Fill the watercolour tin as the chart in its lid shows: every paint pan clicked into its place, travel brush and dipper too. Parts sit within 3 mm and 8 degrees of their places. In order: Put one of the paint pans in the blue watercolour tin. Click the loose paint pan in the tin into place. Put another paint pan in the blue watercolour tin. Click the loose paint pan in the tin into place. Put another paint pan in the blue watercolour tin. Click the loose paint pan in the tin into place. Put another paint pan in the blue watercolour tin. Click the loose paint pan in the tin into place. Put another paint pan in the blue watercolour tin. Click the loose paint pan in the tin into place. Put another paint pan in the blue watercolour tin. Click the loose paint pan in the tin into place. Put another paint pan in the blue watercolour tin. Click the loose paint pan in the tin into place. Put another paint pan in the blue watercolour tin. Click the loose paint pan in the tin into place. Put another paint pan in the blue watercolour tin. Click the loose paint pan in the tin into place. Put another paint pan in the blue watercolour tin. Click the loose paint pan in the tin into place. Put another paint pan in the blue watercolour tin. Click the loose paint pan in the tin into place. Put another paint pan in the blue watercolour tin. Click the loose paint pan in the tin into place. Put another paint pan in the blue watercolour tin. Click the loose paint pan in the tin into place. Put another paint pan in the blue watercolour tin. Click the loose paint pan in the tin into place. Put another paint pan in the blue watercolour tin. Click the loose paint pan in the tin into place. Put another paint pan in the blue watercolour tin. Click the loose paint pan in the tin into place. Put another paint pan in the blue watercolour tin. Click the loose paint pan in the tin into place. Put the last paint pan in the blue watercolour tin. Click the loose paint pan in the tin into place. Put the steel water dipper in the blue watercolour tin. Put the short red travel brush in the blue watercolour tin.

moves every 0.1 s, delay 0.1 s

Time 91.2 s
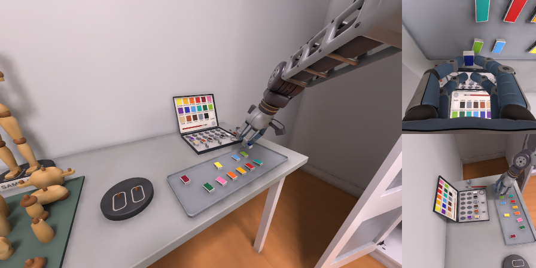C523 R539557375476591534418500443016t518485646i518516646m482510645r482490645e553476262 E518524

R452502534t500504499i500494498m500500501r500499500
R452502534500502501500m500499500r500501500
R453502533500502501500
R453501533501503501500
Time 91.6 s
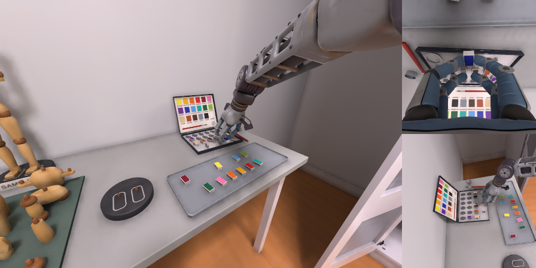C523 R520558389477591534416500445016t518485647i518516647m482510645r482489645e546482275 E518524

R453502534
R455502532501502500500
R459502529500502500500t500503499i500495499m500501500r500499500
R467501523500503501500i500496499r500498500
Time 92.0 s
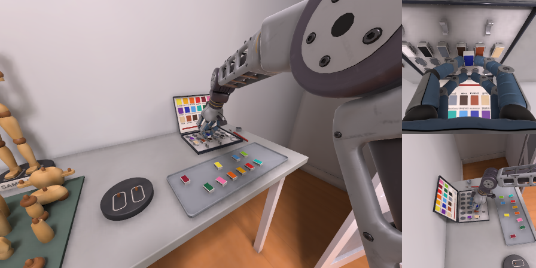C523 R501558401479591535415500448016t518485647i518516647m482510645r482490645e538490288 E518524

R476501517t500502499m500502500
R485500511501502500500i500496499m500502501r500498501
Rt500503499i500495498m500500501r500500501
Rt500504499i500494498m500498500r500502500
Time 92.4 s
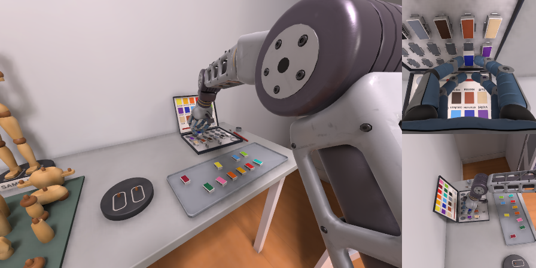C523 R494559406479591536413500451016t518484647i518516647m482512646r482487646e534494293 E518524

hold
hold
R500507500
R500513500r500499500
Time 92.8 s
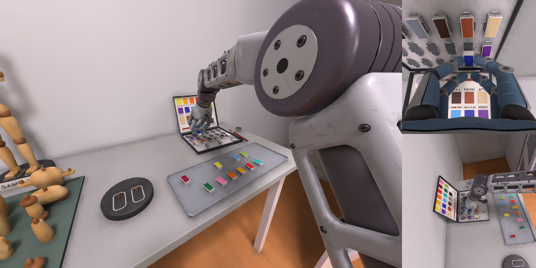C523 R494560406479591536413500451016t518485647i518516647m482510645r482490645e534494293 E518524

R500515500500501500500t500503499i500496499m500501500
R500511500t500502499i500497499
R500507500t500501500i500499500
R500505500t500499500i500500499r500501500
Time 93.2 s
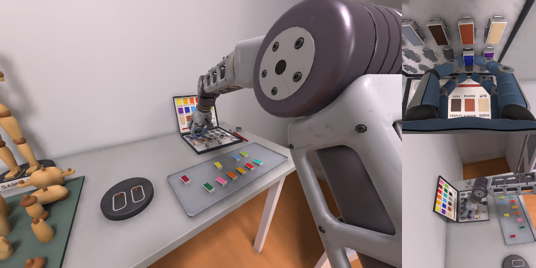C523 R494564406480591537413500451017t518484647i518516647m482511645r482489645e533494293 E518524

Ri500501500r500499500
Rt500499500m500501500
R500499500i500502501r500498500
R500497500t500497499i500505500m500504500r500497500
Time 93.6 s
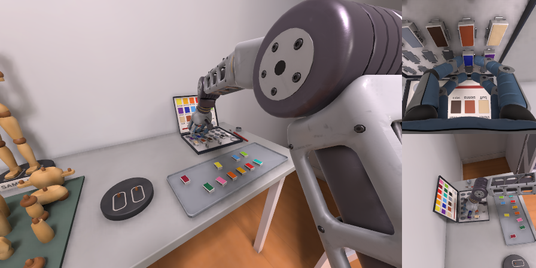C523 R494564406480591537413500451019t518482647i518517647m482512645r482488645e533494294 E518524

R500491500t500495499i500507500m500505500r500496500
R502487501499500501500t500497500r500496500
R510489506498499504500i500501500m500505501r500495501
R519496510496499508500t500501500m500504501r500496501
